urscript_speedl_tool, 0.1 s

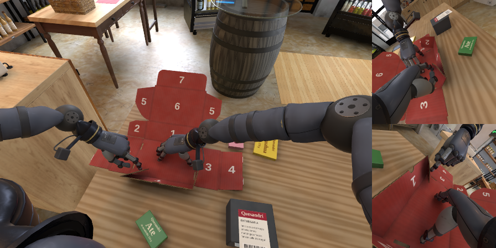R -42 608 335, -4 100 2, -98 -4 20, 96, tips 15 -13 123, 21 106 124, 5 106 126, -12 107 122, -29 105 102. L -221 561 293, -4 99 -12, -100 -5 -3, 0, tips 33 -78 95, 29 -113 118, 5 -40 64, -10 -37 59, -22 -37 55. Base. Head 20 50. Camera 1422, 0 76 65, 100 0 0

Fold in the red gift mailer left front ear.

speedl(in_tool([0.000, 0.000, 0.000, 0.00, 0.00, 0.00]), a=5) # right
rq_move(16) # right
set_thumb([0.000, 0.000, 0.000]) # right
set_index([0.000, 0.000, 0.000]) # right
set_middle([-0.010, 0.006, -0.002]) # right
set_ring([0.000, 0.000, 0.000]) # right
set_little([0.000, 0.000, 0.000]) # right
speedl(in_tool([0.011, -0.004, 0.005, -0.04, -0.01, 0.05]), a=5) # left
rq_move(255) # left
set_thumb([0.000, 0.000, 0.000]) # left
set_index([-0.002, 0.023, 0.015]) # left
set_middle([0.000, 0.000, 0.000]) # left
set_ring([0.000, 0.000, 0.000]) # left
set_little([0.000, 0.000, 0.000]) # left
set_base([0.000, 0.000, 0.00])
set_head([0.00, 0.00])
